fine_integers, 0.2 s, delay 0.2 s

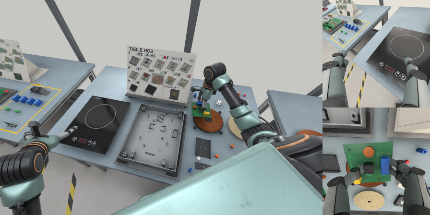R 464 -420 963, 0 0 -100, 86 -50 0, 51, tips 0 -34 145, 12 34 147, -12 34 147. L 510 293 1067, 80 13 -59, -2 -97 -24, 126, tips 0 75 145, 12 -74 147, -12 -74 147. Base. Head -22 52. Camera 125 -30 1536, 57 -23 -79, -37 -93 0
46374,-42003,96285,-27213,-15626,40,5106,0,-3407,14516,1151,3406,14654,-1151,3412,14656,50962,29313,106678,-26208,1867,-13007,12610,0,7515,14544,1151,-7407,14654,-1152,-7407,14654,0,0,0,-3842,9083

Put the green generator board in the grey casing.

46282,-41999,96346,-27219,-15629,35,3631,0,-1181,13867,1151,1531,14263,-1152,1536,14264,50865,29337,106718,-26208,1868,-13024,12610,0,7516,14544,1151,-7410,14652,-1151,-7410,14652,-7996,9006,646,-3834,9084
